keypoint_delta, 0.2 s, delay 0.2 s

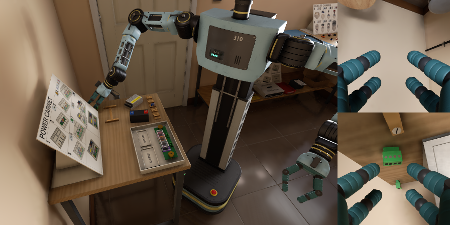R -401 688 912, -68 73 -11, 4 -12 -99, 30, tips 19 -23 131, 19 23 131, -19 23 131, -19 -23 131. L 395 582 326, -56 64 -53, 68 0 -73, 30, tips 19 23 131, 19 -23 131, -19 -24 131, -19 23 131. Base. Camera 733, 1 64 77, 100 -2 0

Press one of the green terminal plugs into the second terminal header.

R500510500500500505500499496t500500500i500500500m500500500r500500500 L500500500497500503503500496t500500500i500500500m500500500r500500500 B500500500
